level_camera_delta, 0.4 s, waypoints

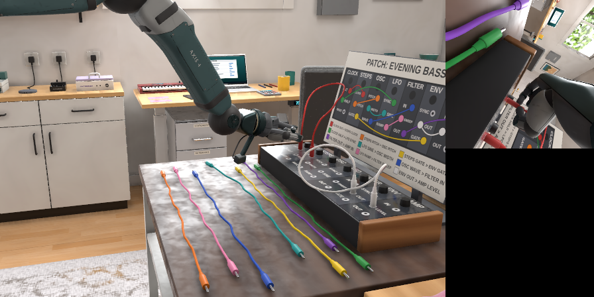R 204 292 1087, 95 29 -8, 8 0 100, 0, tips 13 35 106, 19 53 109, 7 44 68. Camera 1188, 0 28 96, 100 1 0

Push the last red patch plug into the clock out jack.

R500500500500500500506t506496500i498510499m500500506
